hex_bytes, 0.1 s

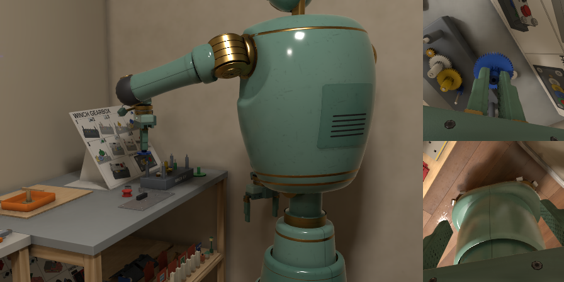R 181 519 1566, 0 100 0, 88 0 48, 110. L -249 270 1622, 0 100 1, -40 -1 92, 12. Base. Camera 1202, 0 15 99, 100 0 0

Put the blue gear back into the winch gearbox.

8008008008008008000007547AC7AB800800800FFF800800800
